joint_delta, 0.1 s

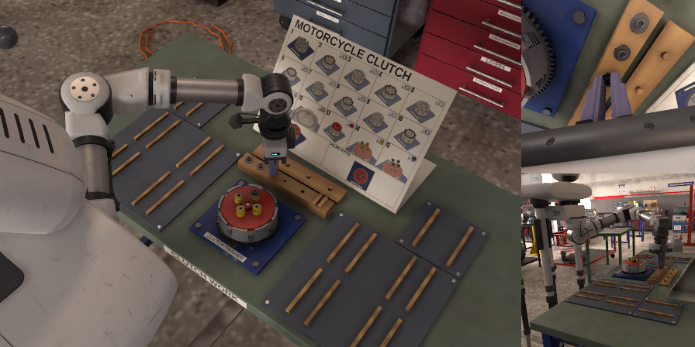R joints -56 109 94 104 73 82 4, 733 34 43, 0 0 -100, 76 65 0, 9. Torso joints 573. Base. Camera 34 -474 1026, 51 40 -76, 62 -79 0

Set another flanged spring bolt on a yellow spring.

R498504472492490528487491 T501 B500500500
